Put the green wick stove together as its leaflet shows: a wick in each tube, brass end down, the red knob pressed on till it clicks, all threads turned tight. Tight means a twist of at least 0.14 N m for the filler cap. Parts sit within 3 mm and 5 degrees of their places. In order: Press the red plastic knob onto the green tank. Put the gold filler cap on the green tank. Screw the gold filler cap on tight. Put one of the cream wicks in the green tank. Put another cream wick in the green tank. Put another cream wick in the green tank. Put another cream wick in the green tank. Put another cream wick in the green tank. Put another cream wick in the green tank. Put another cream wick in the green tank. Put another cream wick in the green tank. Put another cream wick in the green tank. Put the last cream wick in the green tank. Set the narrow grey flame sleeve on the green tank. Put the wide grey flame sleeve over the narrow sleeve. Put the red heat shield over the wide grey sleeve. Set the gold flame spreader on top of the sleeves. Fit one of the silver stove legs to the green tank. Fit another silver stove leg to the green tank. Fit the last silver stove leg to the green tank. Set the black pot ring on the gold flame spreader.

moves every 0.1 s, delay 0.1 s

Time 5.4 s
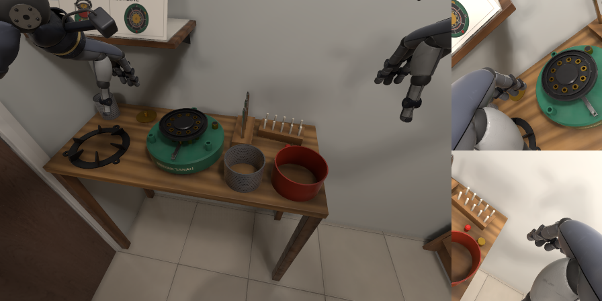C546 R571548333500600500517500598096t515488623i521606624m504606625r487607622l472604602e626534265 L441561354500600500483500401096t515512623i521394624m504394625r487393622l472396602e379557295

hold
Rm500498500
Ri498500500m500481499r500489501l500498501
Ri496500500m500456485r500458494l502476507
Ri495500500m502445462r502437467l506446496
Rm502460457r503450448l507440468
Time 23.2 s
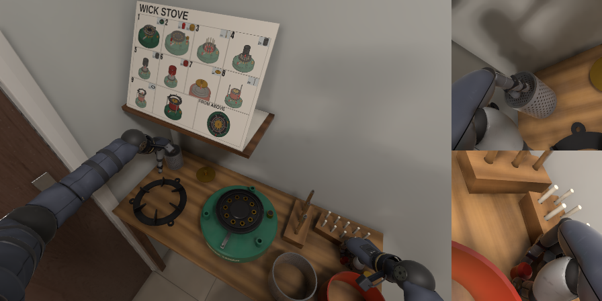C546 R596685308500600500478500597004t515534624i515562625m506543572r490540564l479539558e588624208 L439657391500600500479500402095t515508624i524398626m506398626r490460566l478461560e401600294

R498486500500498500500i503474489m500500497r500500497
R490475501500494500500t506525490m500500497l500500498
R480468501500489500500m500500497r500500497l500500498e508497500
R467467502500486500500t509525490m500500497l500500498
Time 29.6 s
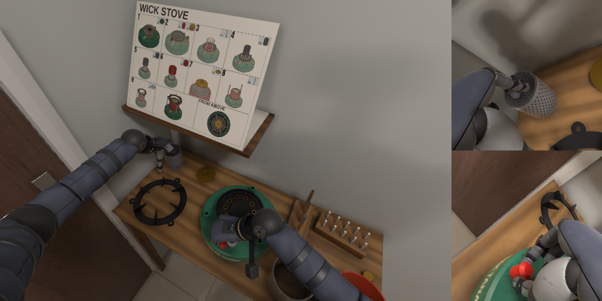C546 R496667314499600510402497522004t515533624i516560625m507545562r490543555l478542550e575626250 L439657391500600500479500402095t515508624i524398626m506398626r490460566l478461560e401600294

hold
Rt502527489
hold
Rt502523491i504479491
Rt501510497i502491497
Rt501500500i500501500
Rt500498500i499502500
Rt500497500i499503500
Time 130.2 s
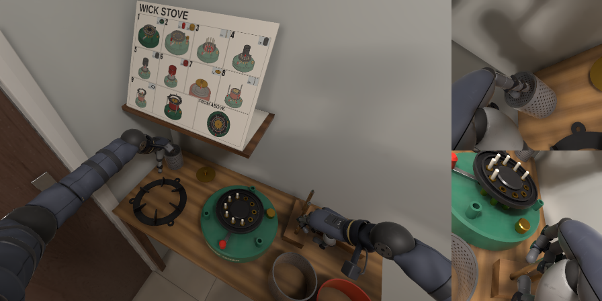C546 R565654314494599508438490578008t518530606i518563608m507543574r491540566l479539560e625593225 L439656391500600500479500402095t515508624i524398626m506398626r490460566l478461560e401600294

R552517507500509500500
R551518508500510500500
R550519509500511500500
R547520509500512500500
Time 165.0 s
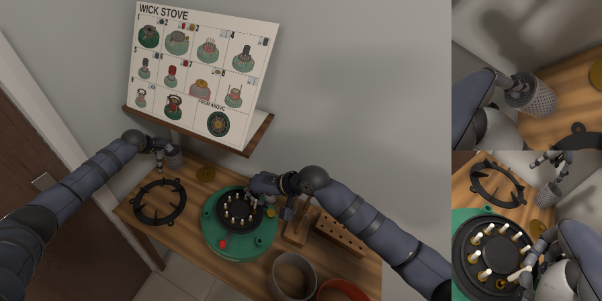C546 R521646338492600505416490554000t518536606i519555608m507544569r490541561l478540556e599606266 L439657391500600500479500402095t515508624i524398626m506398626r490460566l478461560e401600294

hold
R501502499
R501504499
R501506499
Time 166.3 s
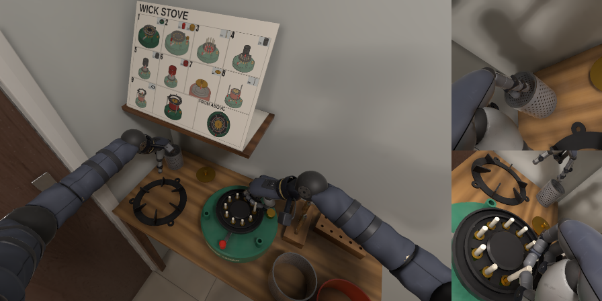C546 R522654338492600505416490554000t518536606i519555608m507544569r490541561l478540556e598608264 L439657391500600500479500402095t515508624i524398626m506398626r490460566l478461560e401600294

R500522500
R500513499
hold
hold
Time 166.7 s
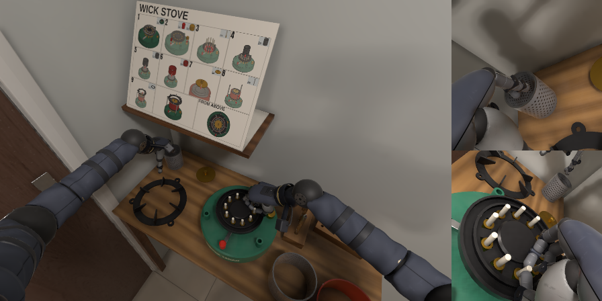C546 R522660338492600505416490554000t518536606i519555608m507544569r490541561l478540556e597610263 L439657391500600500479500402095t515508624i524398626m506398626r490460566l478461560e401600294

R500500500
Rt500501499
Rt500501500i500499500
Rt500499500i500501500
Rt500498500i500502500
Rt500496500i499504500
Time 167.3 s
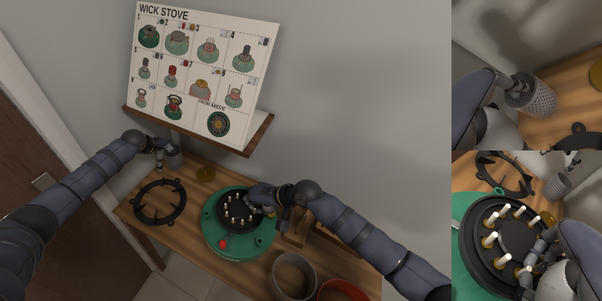C546 R522660338492600505416490554000t517535606i519556608m507544569r490541561l478540556e597610263 L439657391500600500479500402095t515508624i524398626m506398626r490460566l478461560e401600294

Rt500495500i499505500
Ri499506500m500500502r500500502l500500502
Rt500499500l500499503
Rm500500502r500500502
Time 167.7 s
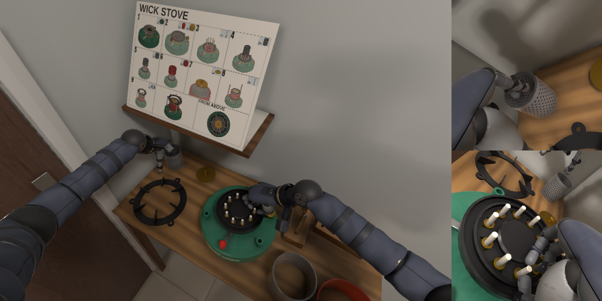C546 R522660338492600505416490554008t517530606i518562608m507544570r490541562l478540557e597610263 L439657391500600500479500402095t515508624i524398626m506398626r490460566l478461560e401600294

Rm500500502r500500502l501499502
R500499500m500500502r500500502 L500500500
R500493500m500500502r500500502 L498500504501500500500
R501486499m500500502 L496501510503500499500
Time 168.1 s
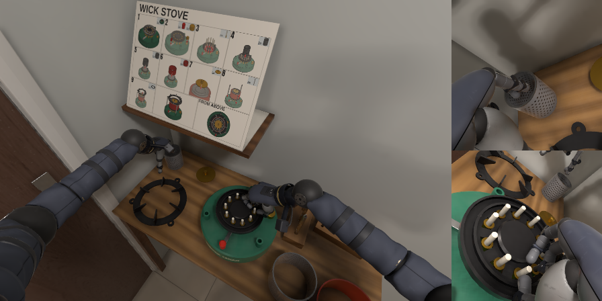C546 R522659338492600505416490554007t517531606i518563608m507544572r490541565l479539559e597610263 L438657391500600501479501402095t515508624i524398626m506398626r490460566l478461560e401600294

R504480495 L495504521505500499500
R508478488499500499500 L496508531506500499500
R516484476 L502508538506500499500
R524491464499500498500 L507506539505500499500
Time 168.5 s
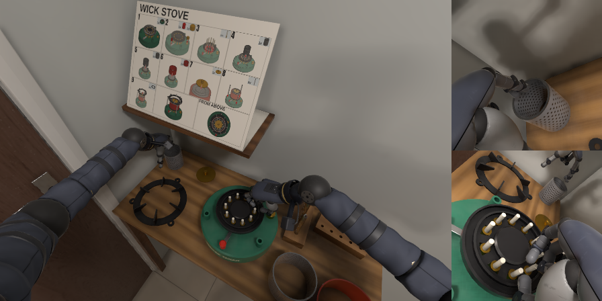C546 R526650333493600505416491554007t517531606i518563608m507544574r490541565l479539559e604607260 L437660403502600508479508403095t515508624i524398626m506398626r490460566l478461560e410599301

R529499456498500498500 L507503530504500500500
R530503454498500498500 L505501518503500500500
R529506454498500498500 L501501508
R528507455498500498500 L500500503
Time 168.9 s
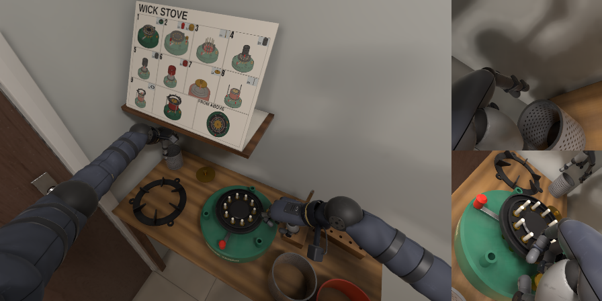C546 R538651314496600503416495555007t517531606i518563608m507544574r490541565l479539559e616602244 L439661413503599511479512403095t515508624i524398626m506398626r490460566l478461560e419596308

R529509455498500498500
R529510456498499498500
R528510458
R524509463499500499500
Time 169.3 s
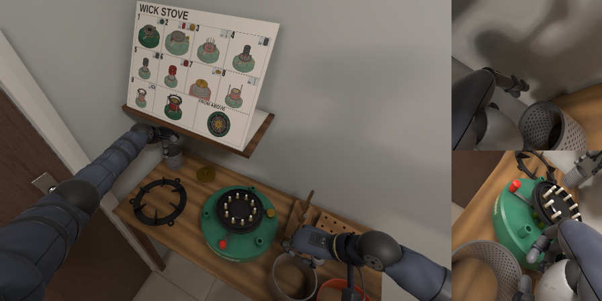C546 R550655295498600501416498554007t517531606i518563608m507544574r490541565l479539559e627591228 L439661413503599512479512403095t515508624i524398626m506398626r490460566l478461560e419596308

R517508473498500498500
R509506484
R504503494
hold
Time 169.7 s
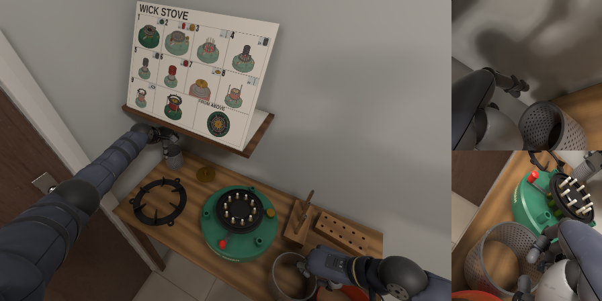C546 R556657287500600500416500554007t517531606i518563608m507544574r490541565l479539559e630585222 L439661413503599512479512403095t515508624i524398626m506398626r490460566l478461560e420596308

hold
hold
Ri500501500
Rt500494506i499509504m499501506r500499502
Rt500476515i497526509m498512525r499500513l500499504
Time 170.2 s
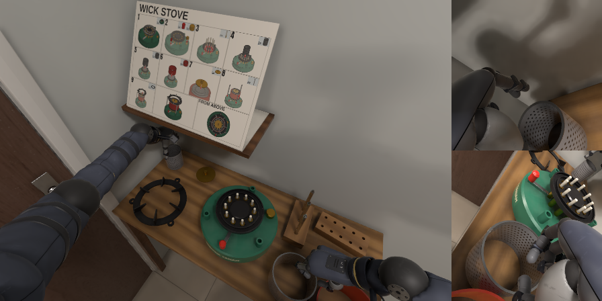C546 R556657287500600500416500554008t517531606i518564609m507544574r490541565l479539559e630585223 L439661413503599512479512403095t515508624i524398626m506398626r490460566l478461560e419596308

Rt499452511i499549504m497546540r497523541l499506529
Rt497444496i504552495m497577528r496565545l494540545
Rt495460488i502536490m499573507r497587521l489578525
Rt498480486i505517492r500566497l491574498
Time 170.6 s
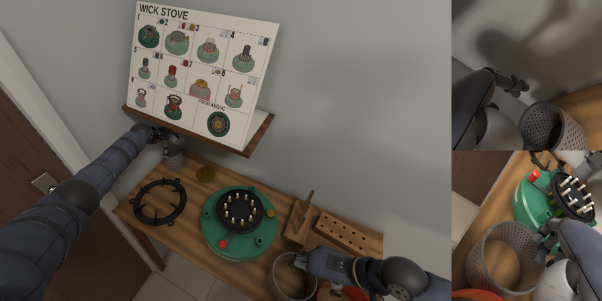C546 R556657287500600500416500554096t516476617i518619612m503604616r487582615l476560602e630585223 L439661413503599512479512403095t515508624i524398626m506398626r490460566l478461560e419596308

Rt501493493m501515494l496542482
Rr501509495l502512490
Rt501503503i500497503m501496503r500498502l502503497 L500501500
Rt500502501i500499501m500498501 L499508499
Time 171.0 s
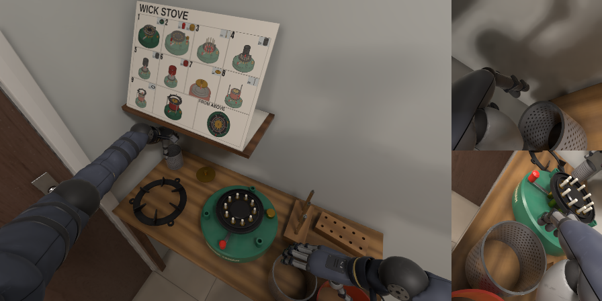C546 R556657287500600500416500554096t515464607i521629607m504630609r487630605l470620590e630585223 L439661413503599512479512403095t515508624i524398626m506398626r490460566l478461560e420596308

Rt500502502i500499501 L499515498
Rt500501502m499500500 L499519498
Rt500502502i500499501m500499501 L499518500
Ri500498502m500497502 L500511500
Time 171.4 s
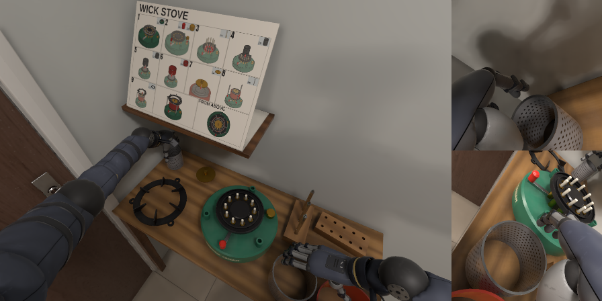C546 R556657287500600500416500554096t515467610i521628609m503628610r487626608l471621588e630585223 L439667412503599512479512403095t515508624i524398626m506398626r490460566l478461560e424597309

Rt500502501i500499500m501500500
R500500499t500503502i500499500m501500500 L500501500
Rt499500500
Rt500501500i500499501 L500500500
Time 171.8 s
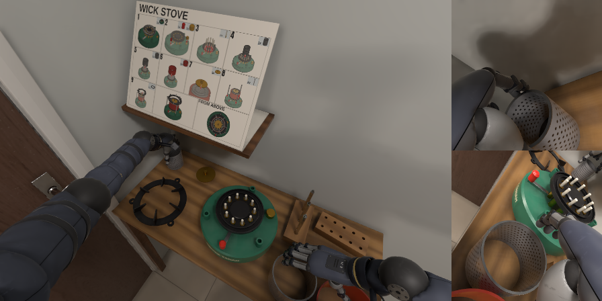C546 R556657287500600500416500554096t515470612i521626609m504627611r487626608l471621588e630585223 L439669413503599512479512403095t515508624i524398626m506398626r490460566l478461560e425597310

Lt500496500i500501500m500504500
Rt500501501m499499501 Lt500495500i500502500
Lt500495500i500502500m500504500
Lt500496500i500503500m500504500
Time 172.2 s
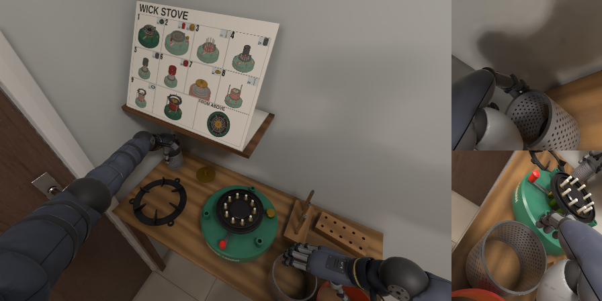C546 R556658287500600500416500554096t515470612i521625610m504626611r487626608l471621588e630585222 L439669413503599512479512403088t515503625i524401626m506402626r490460566l478461560e425597310

Ri500500501 Lt500495500i500503500m500505500
Rt500499499i500502499 Li500503500m500505500
Rt500501501i500501500m500499501 Lt500496500i500503500m500505500
Rt500498499i500499501m500500501 Lt500496500m500505500
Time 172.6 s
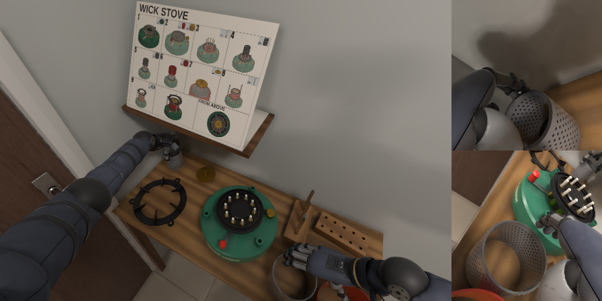C546 R556657287500600500416500554096t515470612i521626610m504626612r487626608l471621588e630585222 L439669413503599512479512403078t515498625i524404626m506407626r490460566l478461560e425597310

Lt500496500i500502500m501505500
Lt500501500i500502500m501499500
hold
Li500502500
hold
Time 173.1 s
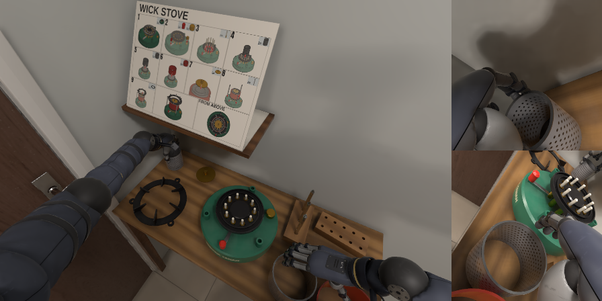C546 R556657287500600500416500554096t515468611i521625612m504626613r487626608l471621588e630585222 L439669413503599512479512403075t515498624i524409626m507408626r490460566l478461560e425597310

Li500502500
hold
Lt500495501i499500500m500502500
Lt500486500i499504500m499507499r500500497l500500498
Lt500478499i499508500m499510499l501500497
L500498500t501479499i500510500m500510499r500500497
L500493500t501479498i500512500m500512499r500500497l501499497
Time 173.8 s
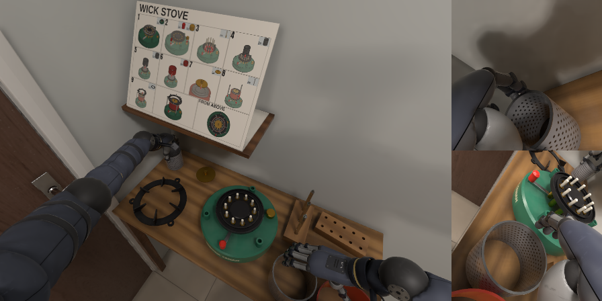C546 R556657287500600500416500554096t515468611i521625612m504626613r487626608l471621588e630585222 L439669413503599512479512403071t515494625i523409626m506409625r490460563l479461557e425597309

R500500500 L500486499r500500497
L500481490t501479498r500500497l500500498
L502478479t501478499r500500497l500500498
L504478465
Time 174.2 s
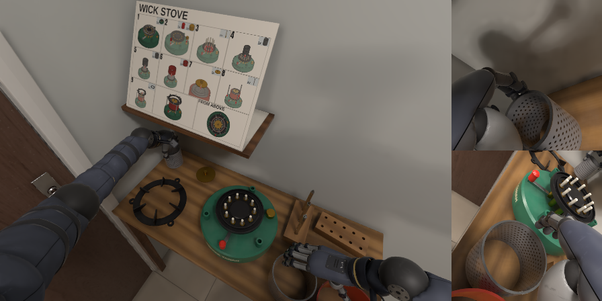C546 R556658287500600499416500554096t515468611i521625612m504626613r487626608l471621588e630585222 L439662408502599512479512403071t515495624i524410626m506410625r490460560l479460554e415599303

L508479454r500499497l500499498
L512481448e460507464
L515483447e467503467
L518484448r500499499l500499499e474502471
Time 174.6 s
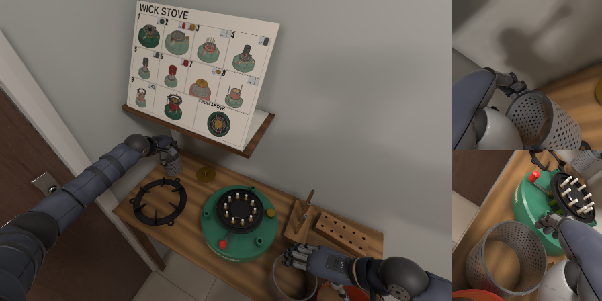C546 R556657287500600500416500554096t515468611i521625612m504626613r487626608l471621588e630585223 L444653388502599512479513403071t515495625i524410626m506410625r490459557l478459552e398603289

L520484450
L523484451
L525483453r499498499
L529482455
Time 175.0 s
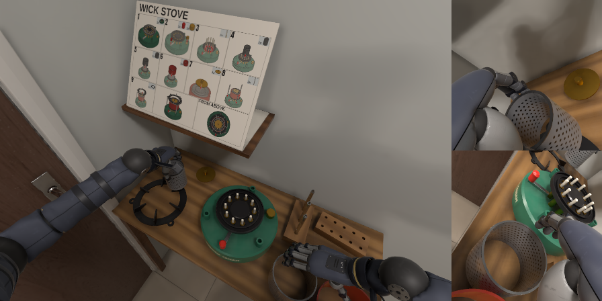C546 R556657287500600500416500554096t515468611i521625612m504626613r487626608l471621588e630585223 L454646367503599512479513403071t515495625i524410626m506410625r490458556l478459551e392604278

L532482457
L536483459
L539483462
L543483467
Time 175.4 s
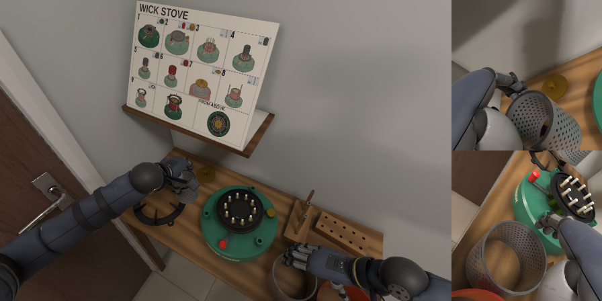C546 R556657287500600500416500554096t515468611i521625612m504626613r487626608l471621588e630585223 L468639350503599512479513403071t515495625i524410626m506410625r490457556l478458551e395609275

L546484471
L549485476e540517516
L551486481
L553489488
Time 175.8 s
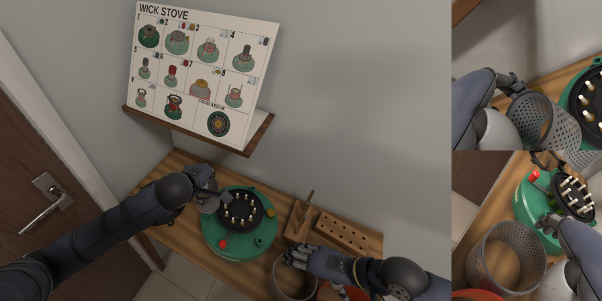C546 R556657287500600500416500554096t515468611i521625612m504626613r487626608l471621588e630585223 L489632339503599512479512403071t515495625i524410626m506410625r490457556l478458551e412617281

L553493494
L546498500
L535502504
L520506504
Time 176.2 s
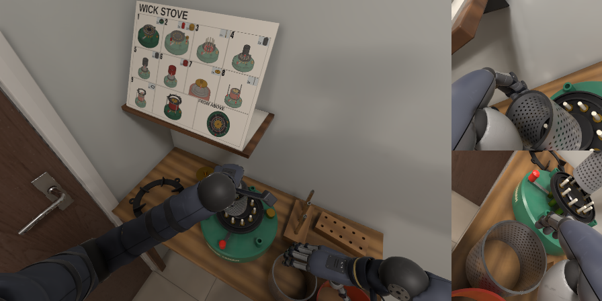C546 R555657287500600500416500554096t515468611i521625612m504626613r487626608l471621588e630585222 L509632339502599512479512403071t515495625i524410626m506410625r490457556l478458551e431620287

L508507502
L501505500
hold
hold
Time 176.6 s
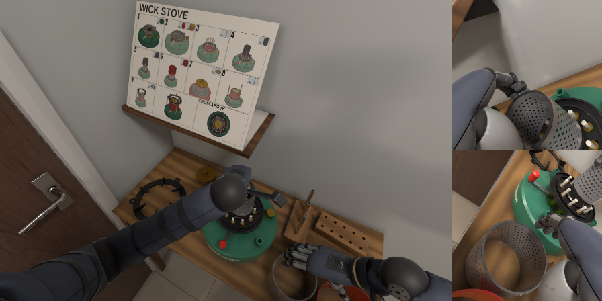C546 R556657287500600500416500554096t515468611i521625612m504626613r487626608l471621588e630585222 L510633339503599512479512403071t515495625i524410626m506410625r490457556l478458551e433620286

hold
L498507501499500501500
L497514501498500501500e496500499
L498518501e495501497
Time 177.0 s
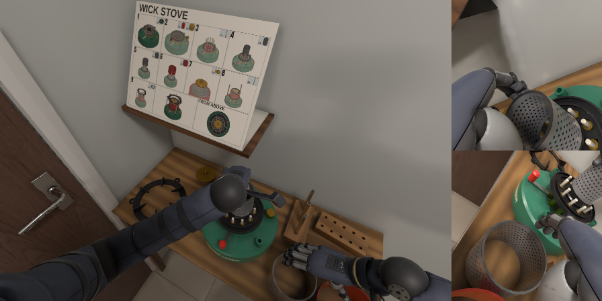C546 R556657287500600500416500554096t515468611i521625612m504626613r487626608l471621588e630585222 L509637339502599510479510403071t515495625i524410626m506410625r490457556l478458551e432620286

L499517500e496501496
L500511499
hold
hold
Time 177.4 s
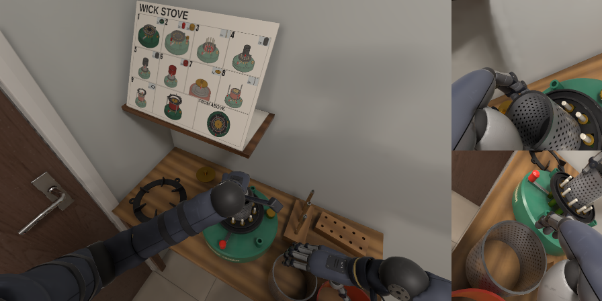C546 R556657287500600500416500554096t515468611i521625612m504626613r487626608l471621588e630585223 L509641339502599510479510403071t515495625i524410626m506410625r490457556l478458551e430621285

Lt500483499i499508500m500508499
Lt500494500i500503500m500503500
Lt500501500i500499500m500499500
Lt500502500i500498500m500498500
Lt500503500i500497500m500497500
Lt500504500i500496500m500496500
Lt500508500i500493500m500492500r500502504l500501502
Lr500501503l501502505
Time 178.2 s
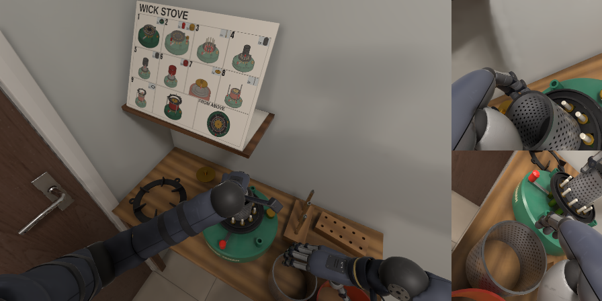C546 R556657287500600500416500554096t515468611i521625612m504626613r487626608l471621588e630585222 L509641339502599510479510403081t515501624i524405625m506406625r490457556l478458551e430621285

Lr500502507l500501504
Lr500500504
L500499500r500500504l500500502
R498499500502500499500 L500493500r500500502
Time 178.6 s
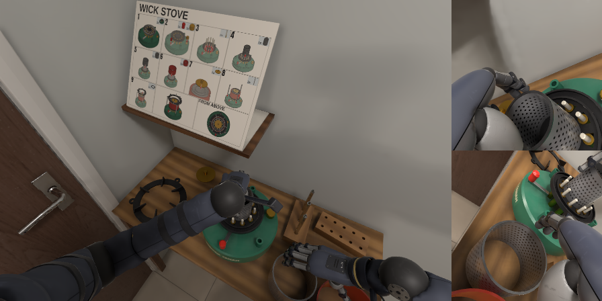C546 R556657287500600500416500554096t515468611i521625612m504626613r487626608l471621588e630585222 L509641339502599510479510403091t515506624i524401625m506400625r490459563l478460556e430621285

R496499501504500497500 L500486500r500500502l501500502
R492501502508500495500 L499481500r500500502
R489504504512500493500 L497481501l500500501
R486506505514500491500 L486487503499500500500r500501501
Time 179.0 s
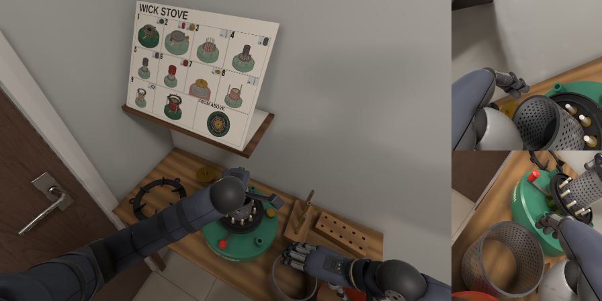C546 R553658288505600508416500554096t515468611i521625612m504626613r487626608l471621588e628589221 L509635339502599510479510403091t515506624i524401625m506400625r490459565l478460558e431620287

R485506505515500490500 L474495507498500501500l500501501
R486506504515500490500 L463506515498500501500
R488506504514500491500 L458514523498500500500
R492506503510500493500 L458519530498500500500
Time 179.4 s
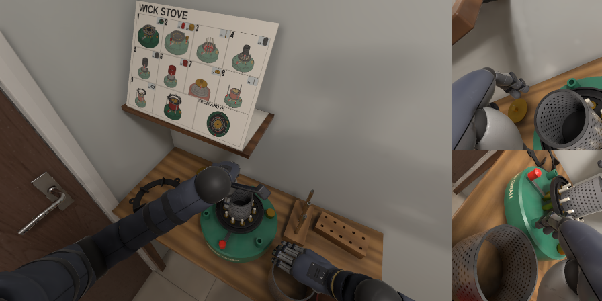C546 R548660291519594529416500554096t515468611i521625612m504626613r487626608l471621588e620600216 L497635344501600508479508403091t515506624i524401625m506400625r490460566l478461559e420618286

R496505501506500496500e492509495 L462521534498500500500e472488500
R499503501503500498500e497503498 L466523537498499500500
Re499501499 L468524539498499500500
L470525539
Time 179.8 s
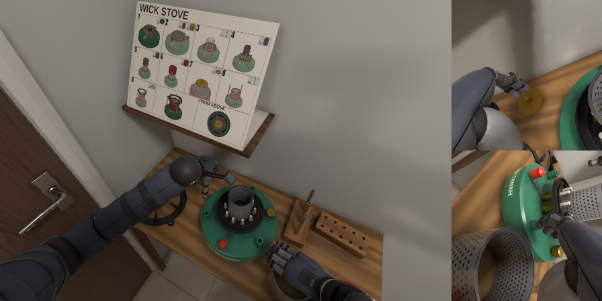C546 R547662292524590536416500554096t515468611i521625612m504626613r487626608l471621588e618602214 L481644358501600504479504402091t515506624i524401625m506400625r490460566l478461559e411613286

L471524540499500500500
L472524540
L473525541499500501500
L474525541
